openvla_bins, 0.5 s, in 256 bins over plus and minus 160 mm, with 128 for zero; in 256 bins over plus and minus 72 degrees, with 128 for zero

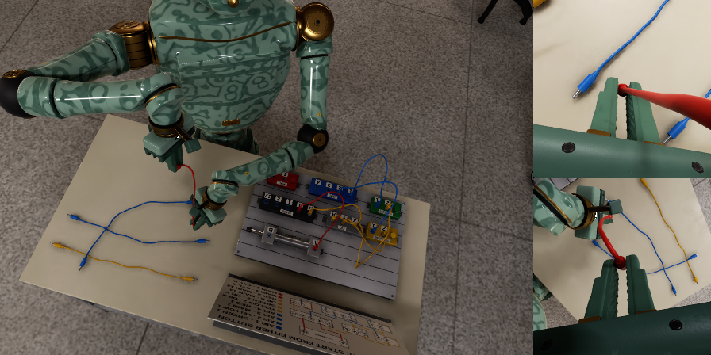R -212 -32 934, -5 61 79, -53 66 -54, 10. L -218 143 1231, -50 61 62, -57 -77 29, 10. Base. Camera 2083, 9 -42 -90

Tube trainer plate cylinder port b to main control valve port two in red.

139 142 149 128 131 113 1 147 101 82 128 129 131 1 128 128 128
